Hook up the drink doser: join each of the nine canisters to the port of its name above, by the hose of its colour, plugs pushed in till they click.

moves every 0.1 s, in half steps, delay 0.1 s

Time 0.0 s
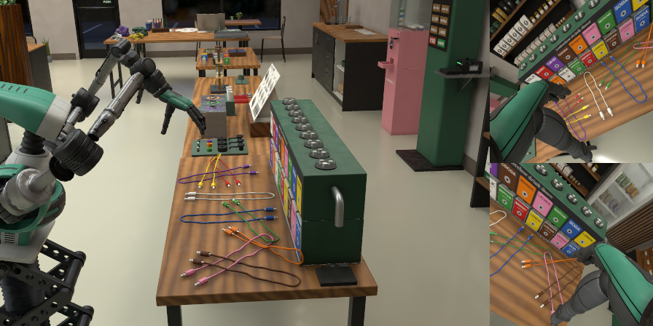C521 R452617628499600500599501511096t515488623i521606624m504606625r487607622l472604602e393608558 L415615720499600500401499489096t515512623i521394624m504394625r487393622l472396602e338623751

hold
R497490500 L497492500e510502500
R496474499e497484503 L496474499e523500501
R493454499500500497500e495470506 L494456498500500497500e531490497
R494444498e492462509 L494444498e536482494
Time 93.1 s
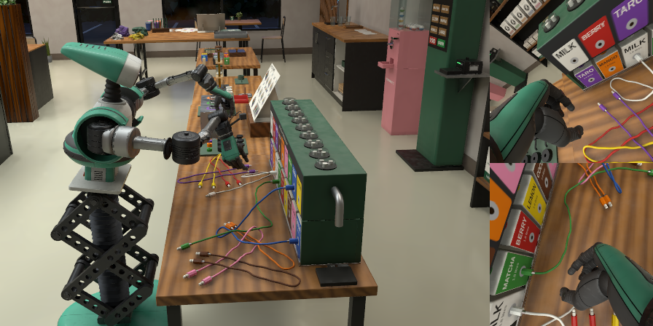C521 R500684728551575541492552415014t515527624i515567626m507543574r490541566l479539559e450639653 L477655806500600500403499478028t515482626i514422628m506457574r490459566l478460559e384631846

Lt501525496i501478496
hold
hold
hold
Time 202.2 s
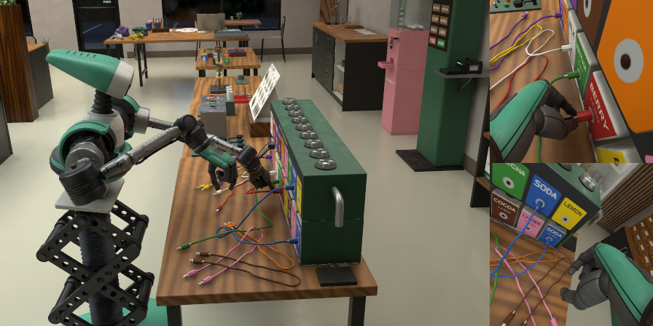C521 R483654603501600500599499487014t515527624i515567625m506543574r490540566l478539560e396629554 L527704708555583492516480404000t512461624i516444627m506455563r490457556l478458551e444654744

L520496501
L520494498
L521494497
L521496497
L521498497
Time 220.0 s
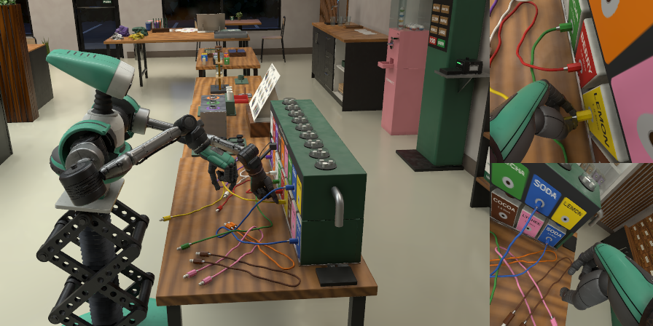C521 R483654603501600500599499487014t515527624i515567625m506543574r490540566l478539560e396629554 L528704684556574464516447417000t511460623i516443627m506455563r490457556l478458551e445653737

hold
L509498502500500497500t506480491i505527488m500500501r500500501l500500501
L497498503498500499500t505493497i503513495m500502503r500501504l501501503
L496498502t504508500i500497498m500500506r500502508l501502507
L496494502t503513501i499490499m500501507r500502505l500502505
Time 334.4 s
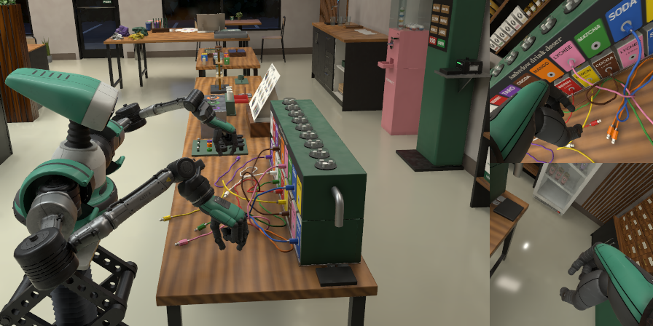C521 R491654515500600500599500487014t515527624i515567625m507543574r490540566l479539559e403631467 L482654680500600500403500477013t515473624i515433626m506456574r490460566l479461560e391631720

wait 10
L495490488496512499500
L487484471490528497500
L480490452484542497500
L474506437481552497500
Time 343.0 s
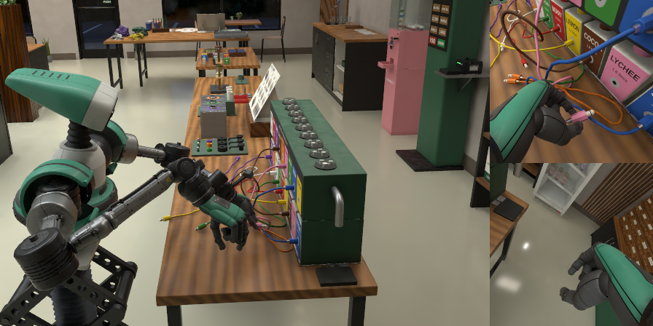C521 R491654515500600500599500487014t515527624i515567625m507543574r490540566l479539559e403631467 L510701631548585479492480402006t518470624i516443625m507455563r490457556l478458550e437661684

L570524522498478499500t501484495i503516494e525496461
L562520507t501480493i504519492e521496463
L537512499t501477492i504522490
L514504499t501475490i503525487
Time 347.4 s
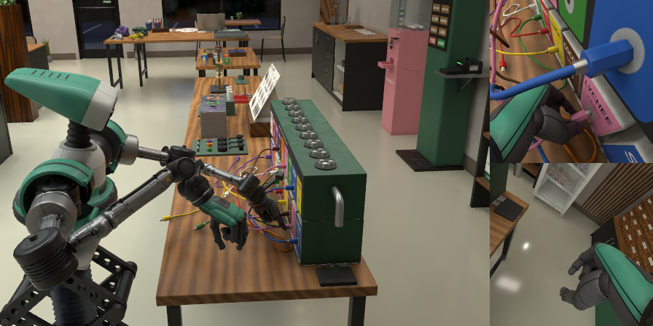C521 R490654516500600500599500487014t515527624i515567625m507543574r490540566l479539559e403631467 L531706636551584481496480402005t518469624i517443625m507455563r490457556l478458550e442659675

L514500499499492502500t502473489i504527486
L517496496499490502500t503470487i501530483
L515496497500490503500t506468485i505532481
L511498499i506532482
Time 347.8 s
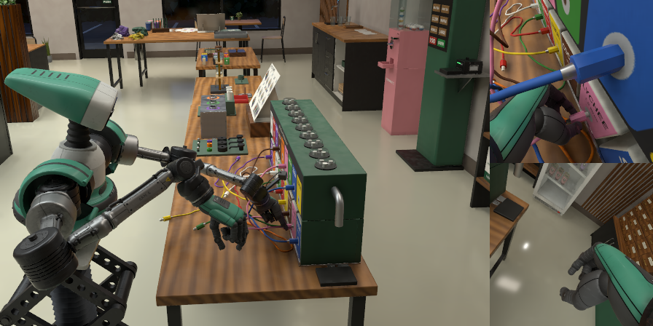C521 R490654515500600500599500487014t515527624i515567625m507543574r490540566l479539559e403631467 L533705636550585483502480402004t516468624i517443625m507455563r490457556l478458550e444658672

L510498500500496500500
hold
hold
hold
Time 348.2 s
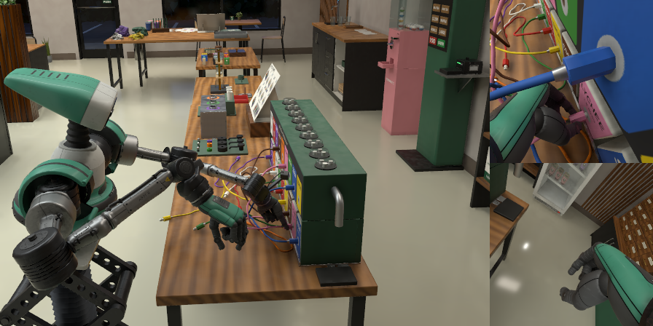C521 R490654515500600500599500487014t515527624i515567625m507543574r490540566l479539559e403631467 L533705636550585484504480402004t516468624i516443625m507455563r490457556l478458550e444658671

L503500500t504483495i503517493
L500500500500498500500t501500500i500501500
L498500499500492497500t500501500i500499500
L498502496501486496500t500501500i500499500
L497502495501482493500t500501499i500498499
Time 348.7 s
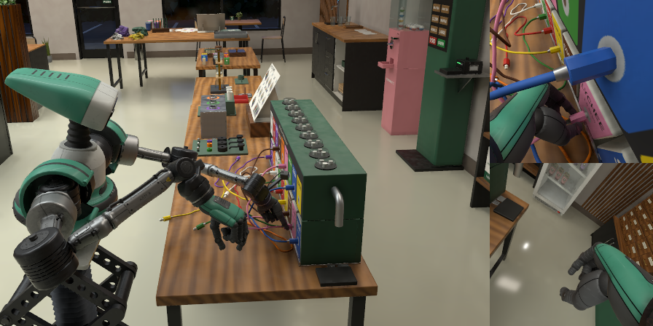C521 R491654516500600500599500487014t515527624i515567625m507543574r490540566l479539559e403631467 L533705636552584487508480402008t516471624i516441626m507455563r490457556l478458550e445659670

L491502495501482493500t500502500
L478500498501486496500t500503500i500497500
L468500497501494498500t500502500
L477500499t500499500i499498500m500500501r500500501l500500501
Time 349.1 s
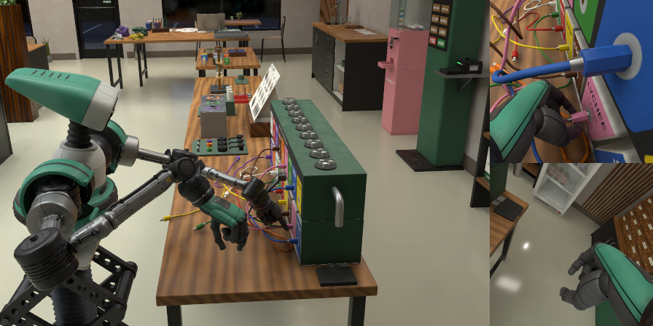C521 R491654515500600500599500487014t515527624i515567625m507543574r490540566l479539559e403631467 L530705635556583492516480403011t516473624i516439625m507455563r490457556l478458550e444660669

Li499498500m500502504r500502504l500501503
Li499498500m500503506r500501504l501503504
L500500500t499499501i500502501m500501511r500502509l501502508
Lt499497500i500504500
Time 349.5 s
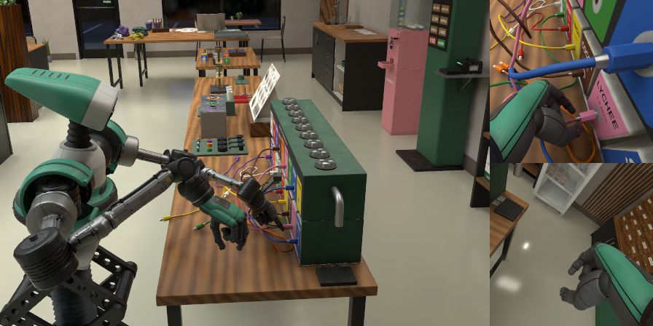C521 R491654515500600500599500487014t515527624i515567625m507543574r490540566l479539559e403631467 L528705635556582492516480403009t516471624i515436626m507457569r490459561l479461555e444661670

Lt500496500i501506500
Lt500495500i501507500
hold
Lt500497500i501506500
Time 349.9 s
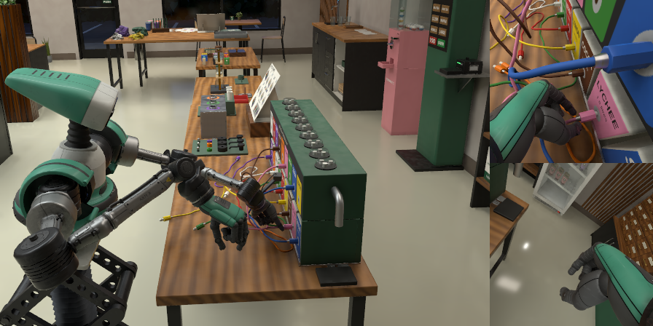C521 R491654515500600500599500487014t515527624i515567625m507543574r490540566l479539559e403631467 L528705635556582492516480403003t515468624i516443626m507456575r490460566l479461559e444661670

Lt500499500i501504499
Lt501491497i502510496m500500498r500500499l500500499
Lt502484494i503516492m500500497r500500497l500500497
Lt501485495i502515494l501500497
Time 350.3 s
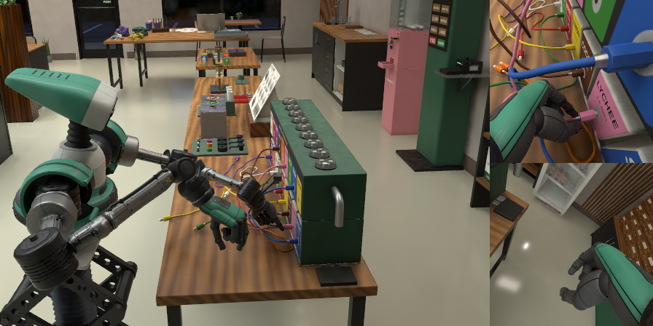C521 R491654515500600500599500487014t515527624i515567625m507543574r490540566l479539559e403631467 L528705635556582492516480403000t515466624i517447625m507456574r490460565l479461559e444661670

Lm500500497r500500497
Lt501486496m500500497r500500497l501499498
Lt502485495i503515494m500500497l501500498
Li503516494m500500497r500500497l500500498
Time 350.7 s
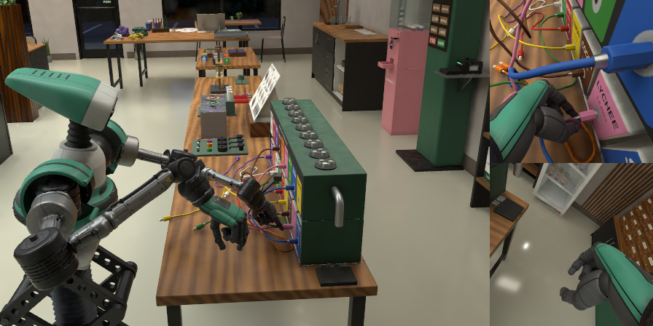C521 R491654515500600500599500487014t515527624i515567625m507543574r490540566l479539559e403631467 L528705635556582492516480403000t515465624i516448625m507456570r490460561l479460556e444661670

Lt502484494i503516493m500500497r500500497l500500498
L504498501t501482494i502518492m500500497l500500498
L507498501t501479492i501521490m500500497r500499497l500499498
L508496499t502477491i503523489m500500497l500499498
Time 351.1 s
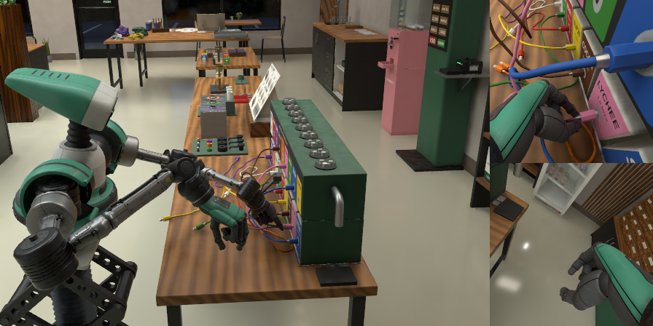C521 R490654515500600500599500487014t515527624i515567625m507543574r490540566l479539559e403631467 L528705635556583492516480403000t515465624i517448625m507456566r490460559l479460553e444660670

L510496498t503475490i505525488
L517494496m500499498r500499499l500499499
L522492492
L526492490i505527487r499498499
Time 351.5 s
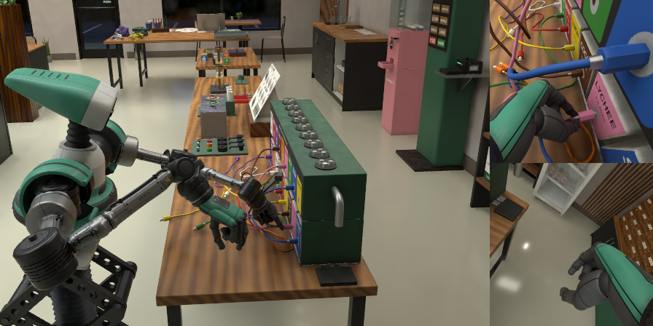C521 R490654516500600500599500487014t515527624i515567625m507543574r490540566l479539559e403631467 L529705634555583493517480403000t513462623i516446626m507455563r490458556l478459551e444660668

L529494490
L529496493
L531498494t505478491i506530486
L533500498
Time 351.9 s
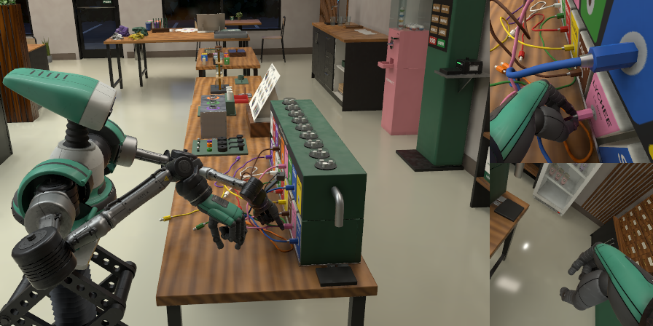C521 R489654516500600500599500487014t515527624i515567625m507543574r490540566l479539559e403631467 L529704634554584493518481403000t512461623i516444627m507455563r490457556l478458551e445660666

L531498500e505488497
L530494501
L530492501
L529492496
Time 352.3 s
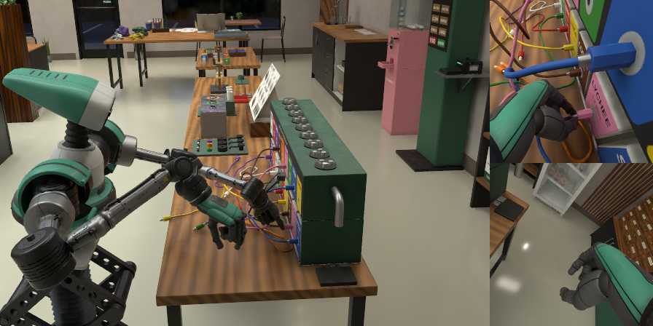C521 R489654516500600500599500487014t515527624i515567625m507543574r490540566l479539559e403631467 L530704634554584493518481403000t512460623i516443627m507455563r490457556l478458551e445659667

L529492493
hold
L529496496
hold
hold
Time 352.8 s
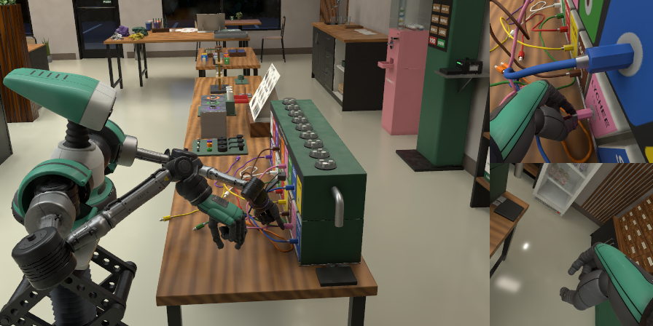C521 R489653516500600500599500487014t515527624i515567625m507543574r490540566l479539559e403631467 L530704634554584493518481404000t512459622i516443627m507455563r490457556l478458551e446659666

hold
L512500502
L496504507
L496504507
L503500503
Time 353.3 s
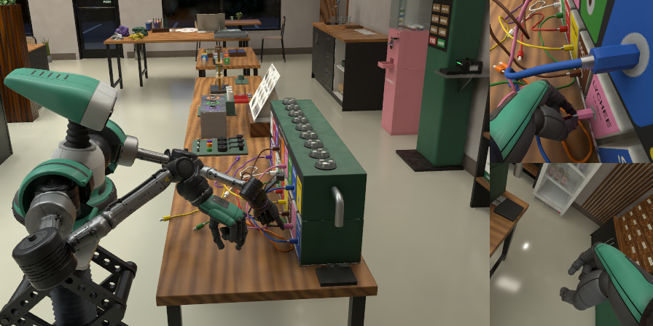C521 R491654515500600500599500487014t515527624i515567625m507543574r490540566l479539559e403631467 L529705635556583493517480403000t512460623i516443627m507455563r490457556l478458551e445660669

L514494493
L522492489
L526492488
L529494490
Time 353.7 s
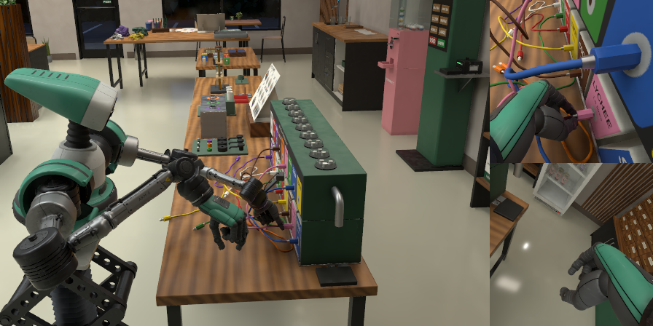C521 R490654516500600500599500487014t515527624i515567625m507543574r490540566l479539559e403631467 L530705634555583493517481403000t512459623i516443627m507455563r490457556l478458551e445659667

L530496491
L532498493
L532498496
L531496500
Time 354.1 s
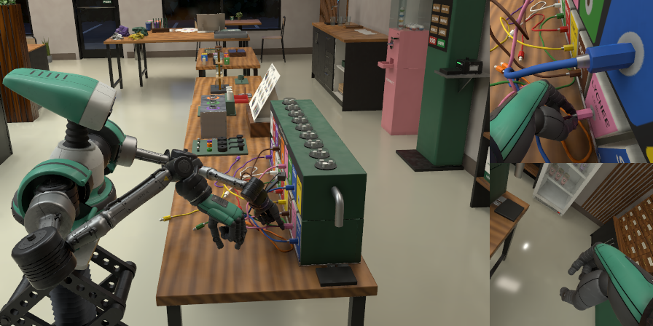C521 R489653516500600500599500487014t515527624i515567625m507543574r490540566l479539559e403631467 L530705634554584494518481404000t512459622i516442627m507455563r490457556l478458551e445659666

L527492499
L524488496
L525486495
L525486492
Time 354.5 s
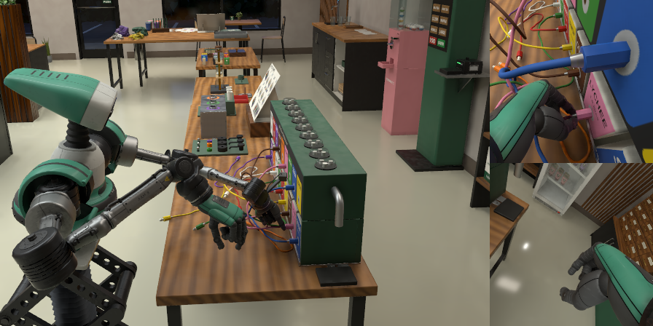C521 R490654516500600500599500487014t515527624i515567625m507543574r490540566l479539559e403631467 L531705634554584493518481403000t512458622i515442627m507455563r490457556l478458551e446659666

L525488492
L525490495t506480491i507534485
L525490495
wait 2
L511494496500502497500t506480492
L498498499500500500500t505488495i504524490m500501502r500501502l500500501
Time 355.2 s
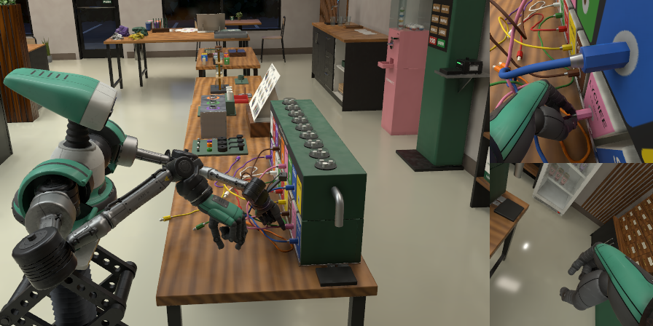C521 R490654516500600500599500487014t515527624i515567625m507543574r490540566l479539559e403631467 L531705634554584494518481404000t512459623i516442627m507455563r490457556l478458551e446659666

L496498499t504502500i501506497m500501506r500501504l501502505
L496494499t503513502i499491499m500501510r501503507
L497482500t501514501i498490498m500501509r500502508l501502506e504488508
L494474501t501514501i498490498l500501504
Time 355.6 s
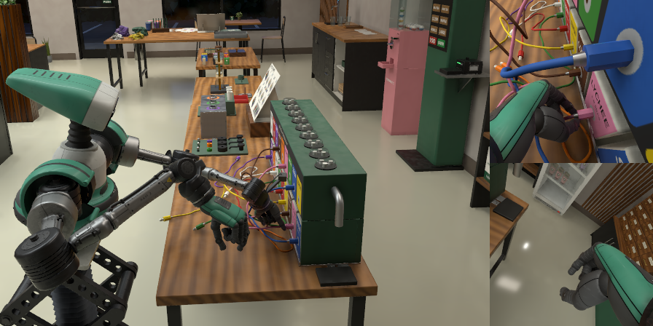C521 R491654515500600500599500487014t515527624i515567625m507543574r490540566l479539559e403631467 L530704634554584493518481404006t515468624i516437626m507456572r490460563l479461556e446659667

L489468504t500506500l500500503
L484464507500502500500t500501500i499499500
L475454505502514501500i500501501
L466446503502528501500
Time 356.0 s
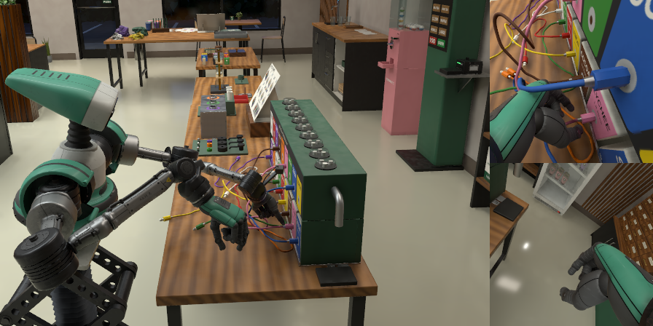C521 R491654515500600500599500487014t515527624i515567625m507543574r490540566l479539559e403631467 L527697635554584492515481403014t515474624i515432625m507457574r490460566l478461559e445657672

L458434504503546500500
L455426507503560500500e463470589
L452424507506570499500e455464592
L454426509506574499500e447464589
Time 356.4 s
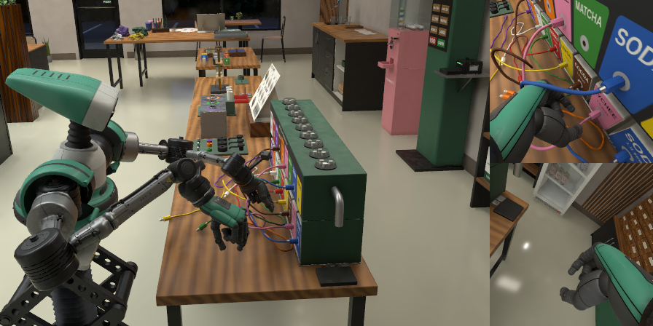C521 R491654515500600500599500487014t515527624i515567625m507543574r490540566l479539559e403631467 L518683635547585474477484404013t515473624i515433626m507457574r490460566l478461559e438652688

L455430507504574498500e440466582
L455434507504574498500
L457438508503574497500
L457444508503574497500
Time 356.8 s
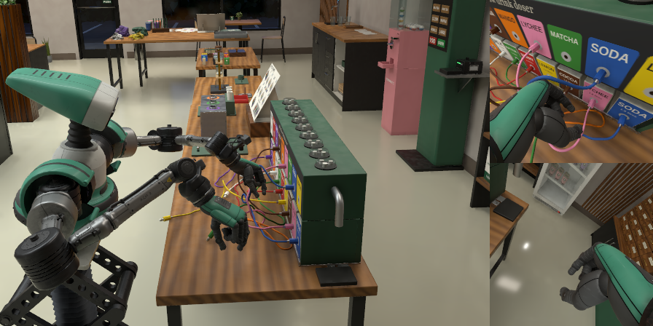C521 R491654515500600500599500487014t515527624i515567625m507543574r490540566l479539559e403631467 L508670636526586456428487432013t515473624i515433626m507457574r490460566l478461559e426646703

L461456506503576497500
L462466505503576497500
L463474503501574496500
L463478503501574496500
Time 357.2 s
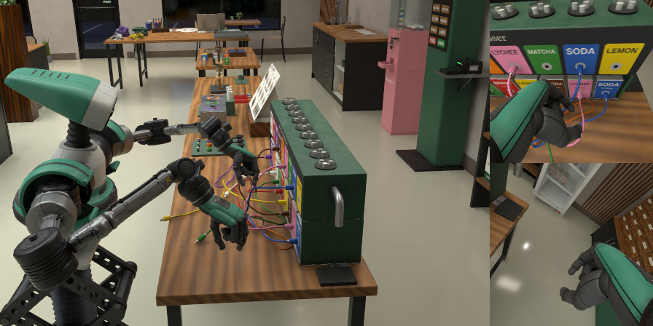C521 R491654516500600500599500487014t515527624i515567625m507543574r490540566l479539559e403631467 L500664636506586450405489470013t515473624i515433626m507457574r490460566l478461559e415642712

L464486506501574496500
L464492506501576496500e481492510
L463500503498576496500
L465506502498574496500
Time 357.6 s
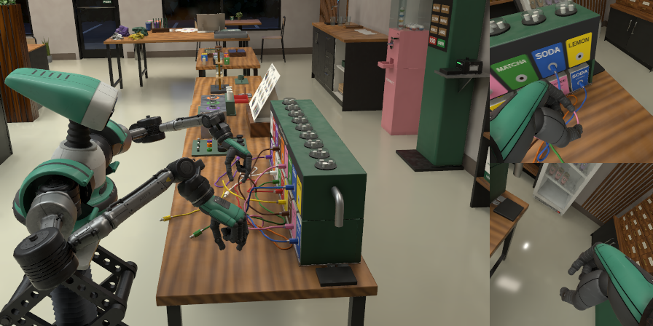C521 R490654515500600500599500487014t515527624i515567625m507543574r490540566l479539559e403631467 L491662637483587453403492522013t515473624i515433626m507457574r490460566l478461559e410641714

L465514502499574494500
L465520502499574494500
L463528503498576496500
L462534502498576496500
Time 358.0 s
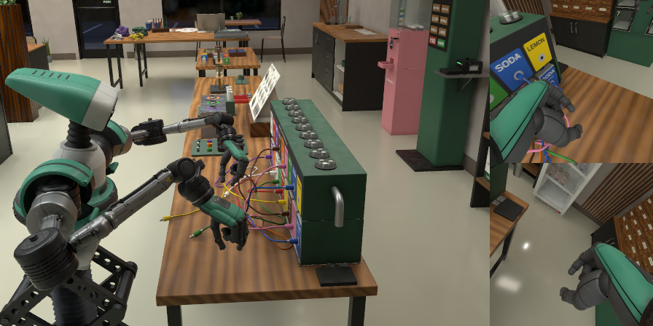C521 R491654515500600500599500487014t515527624i515567625m507543574r490540566l479539559e403631467 L483666638464587466426495567013t515473624i515433626m507457574r490460566l478461559e413645712

L462542502498576496500
L463548503498574496500
L463556503497574497500e534522471
L463560503497574497500e536520470
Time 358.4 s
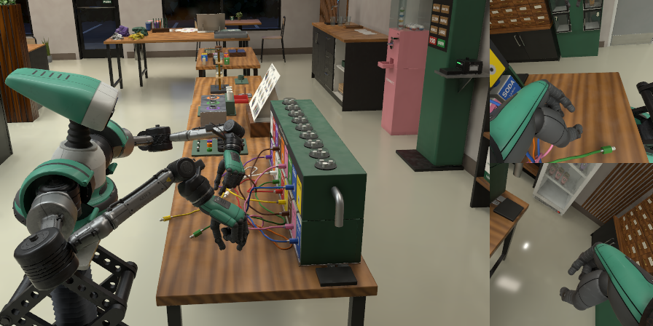C521 R491654515500600500599500487014t515527624i515567625m507543574r490540566l479539559e403631467 L475675640454588486469498595013t515473624i515433626m507457574r490460566l478461559e420650707

L463566503497574497500
L464574506496574499500
L465580508496572499500
L468580510496570499500
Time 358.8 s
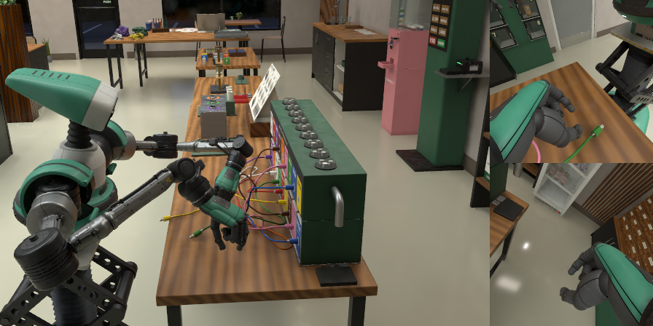C521 R491654515500600500599500487014t515527624i515567625m507543574r490540566l479539559e403631467 L468690642453588508520502598013t515473624i515433626m507457574r490460566l478461559e426656700

L474572512497558500500e519516474
L479560513500544500500e513500487
L487536510500524500500e508492496
hold
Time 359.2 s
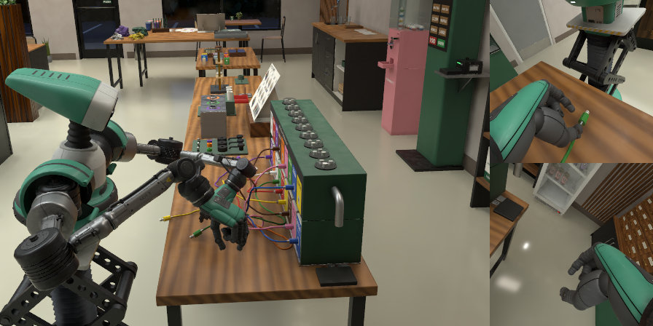C521 R491654515500600500599500487014t515527624i515567625m507543574r490540566l479539559e403631467 L463702645457588521550503587013t515473624i515433626m507457574r490460566l478461559e429658696

hold
hold
L503492500498486499500
L506484499498470499500
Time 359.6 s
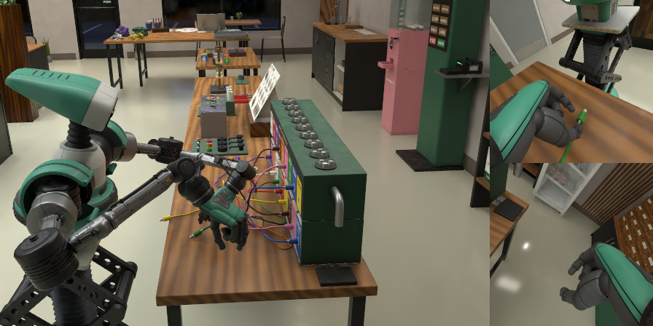C521 R491654515500600500599500487014t515527624i515567625m507543574r490540566l479539559e403631467 L464702645457588520548504588013t515473624i515433626m507457574r490460566l478461559e428657697

L508478499500456500500
L511480499500448500500
L511488499500442500500
L513498497498440499500
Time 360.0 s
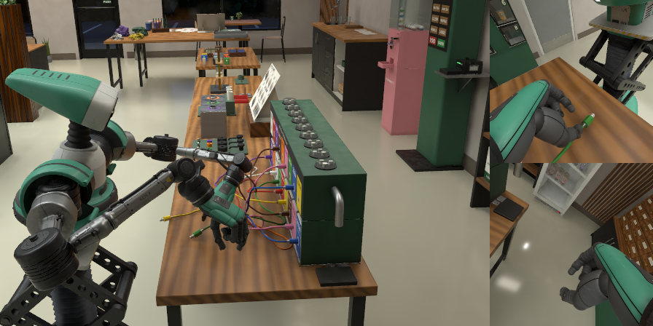C521 R491654516500600500599500487014t515527624i515567625m507543574r490540566l479539559e403631467 L466698644453588504515503599013t515473624i515433626m507457574r490460566l478461559e422656703

L510508498500440500500
L510514498500444500500
L507518498498452499500e456488528
L506518499498462499500
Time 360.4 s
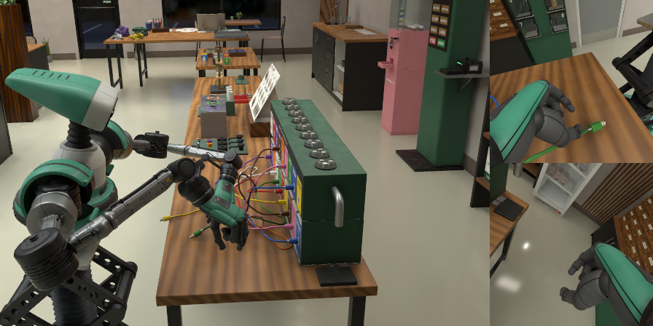C521 R491654516500600500599500487014t515527624i515567625m507543574r490540566l479539559e403631467 L468701643455588486477503597013t515473624i515433626m507457574r490460566l478461559e412655710

L503510500498478499500
L500504500500492500500
hold
hold
hold
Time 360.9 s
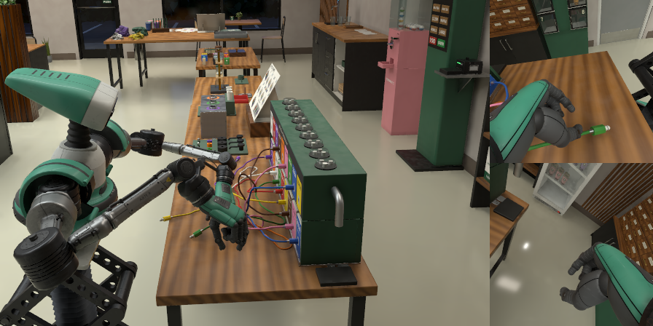C521 R491654515500600500599500487014t515527624i515567625m507543574r490540566l479539559e403631467 L468703643457588482467504594013t515473624i515433626m507457574r490460566l478461559e409654711

L477514502500504500500
L458532507500506500500
L452546507500508500500
L461550506500506500500
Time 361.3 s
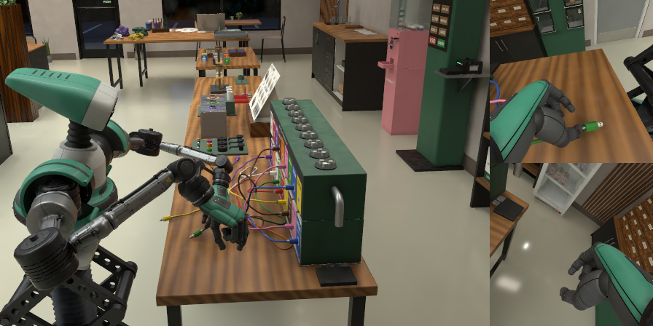C521 R491654516500600500599500487014t515527624i515567625m507543574r490540566l479539559e403631467 L462708644457589483471504596013t515473624i515433626m507457574r490460566l478461559e406654713

L477548502
L492538501
L500526500
L502520501
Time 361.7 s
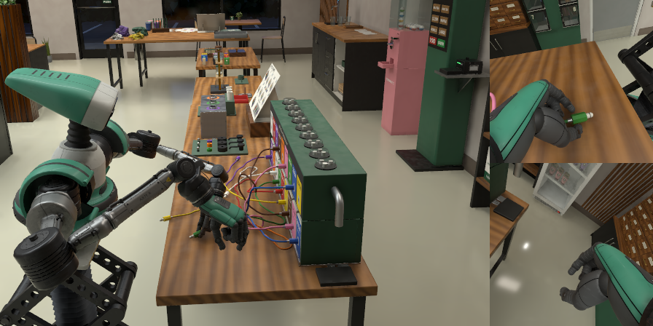C521 R491654515500600500599500487014t515527624i515567625m507543574r490540566l479539559e403631467 L459716644456588484472504596013t515473624i515433626m507457574r490460566l478461559e404656713

hold
L497508500
Lt498497501i500506500
hold
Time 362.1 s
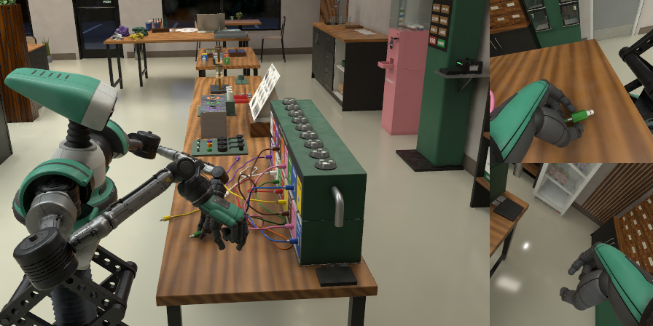C521 R490654515500600500599500487014t515527624i515567625m507543574r490540566l479539559e403631467 L459716644456589484472503596012t517473624i515434626m507457574r490460566l478461559e405656713

hold
Lt498495500i501506500
L497510497t498494500i501506500
Li501506500
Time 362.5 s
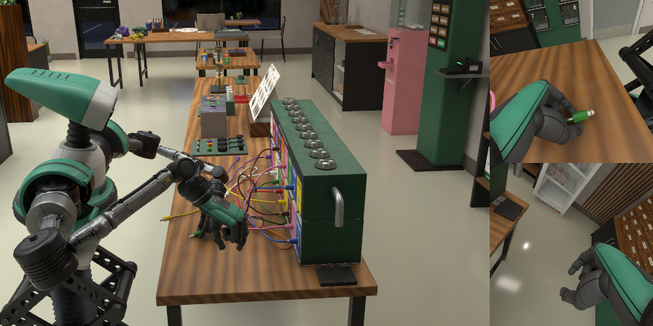C521 R490654516500600500599500487014t515527624i515567625m507543574r490540566l479539559e403631467 L459716644456589484472503596006t517470625i516441626m507457574r490460566l478461559e405656713

Lt498493498i501507498
Lt499481494i503519493m500500498r500499498l501500498
Lt501470488i506530486m500500497r500500497
Lt501466485i506531483m500500497l501500497
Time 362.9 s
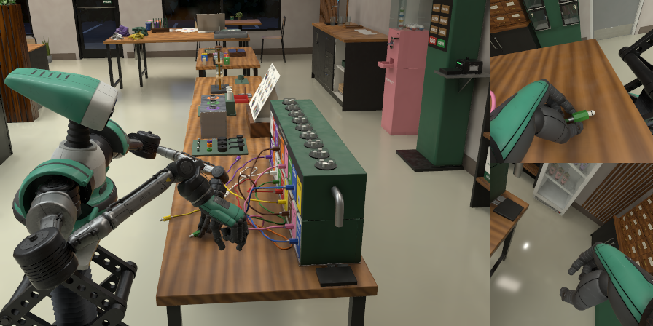C521 R490654516500600500599500487014t515527624i515567625m507543574r490540566l479539559e403631467 L459716644456589484472503596002t518468625i516445625m507457572r490460564l479461557e405656713

Li506530484m500500497r500500497
Lm500500497r500500497l500500498
Lt501468486m500500497l500500498
Lm500500497r500500497l500499498
hold
Li506530484m500500497r500499497l500499498
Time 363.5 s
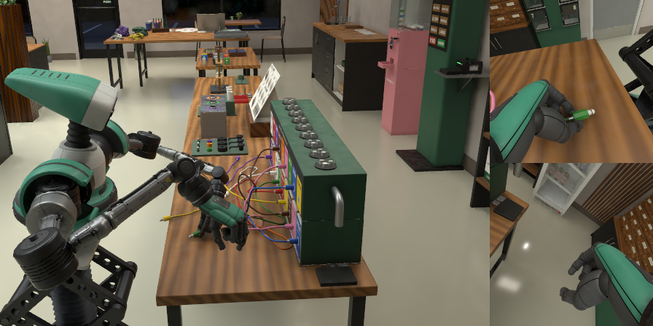C521 R490654515500600500599500487014t515527624i515567625m507543574r490540566l479539559e403631467 L459716644456589484472503596001t518467624i516445625m507457567r490460559l479459554e405657713

hold
hold
L498504499t500471488i505527486l500500499
L500502500t498485494i502512494m500500502r500500502l500500502
L500500500t497500499i500495499m500500504r500501506l501502506
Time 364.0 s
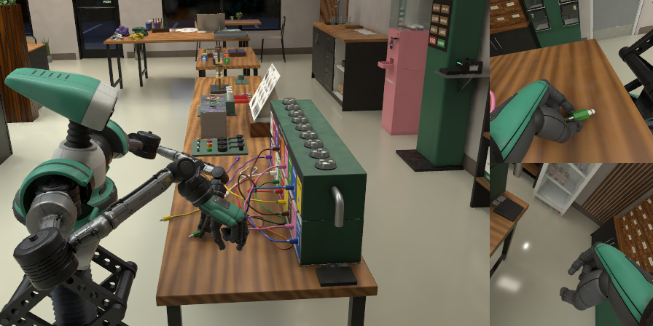C521 R490654515500600500599500487014t515527624i515567625m507543574r490540566l479539559e403631467 L459716644456588484472503596001t518467624i516445626m507457565r490459558l478459553e405657713

L500500500500498500500t497506500i499489500m500502506
L498498499501490498500t496508500i499489500l500500504
L496498499500484500500t496508501i499490500m499501503r500500502l500500503
L494498501500488500500t496507501i499497500m499500502r500500502
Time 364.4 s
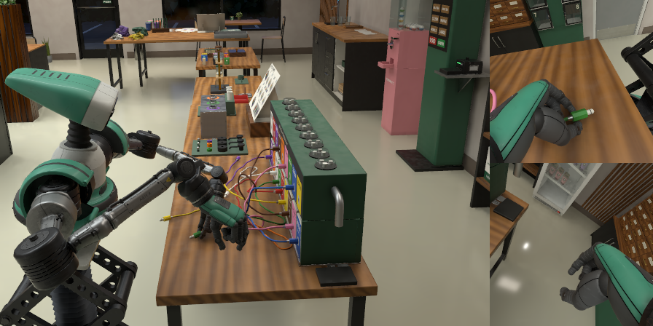C521 R491654515500600500599500487014t515527624i515567625m507543574r490540566l479539559e403631467 L459716644457589481465503594012t515472624i515432625m506458571r490460564l478461559e403655714

Lt498505501
Li500502500m500499501
Li500502500m500499501
Lt500495500i500505500m500498502
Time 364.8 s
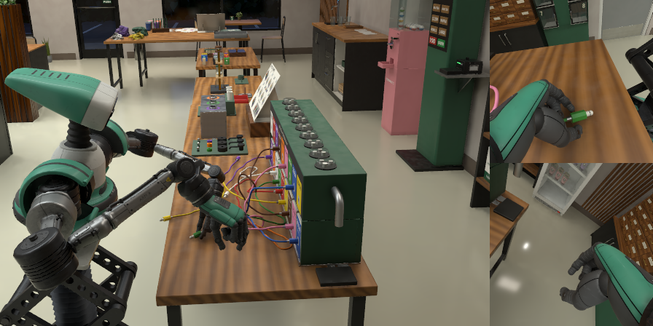C521 R491654515500600500599500487014t515527624i515567625m507543574r490540566l479539559e403631467 L459716644458589481465503593014t514474624i515432625m506458572r490460565l479461560e402655714

hold
Li500505500
L500502500t500495500i500505500
Lt500495500i501505500
